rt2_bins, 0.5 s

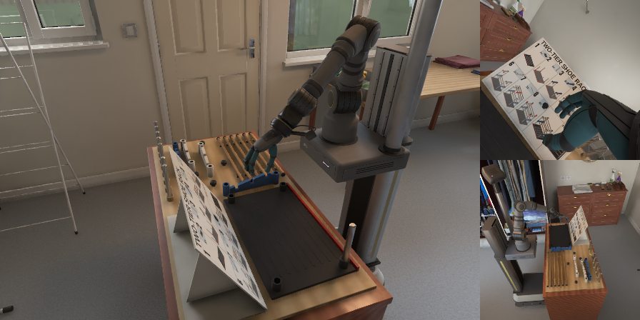R 491 256 239, 17 5 -98, 97 14 18, 39, tips 13 14 104, 20 65 105, 5 65 105. Base. Camera 754 925 704, -25 -82 -51, -95 30 -2

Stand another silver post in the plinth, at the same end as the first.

0 189 53 130 127 126 119 131 128 128 128 128 128 128 128 128 128 128 128 128
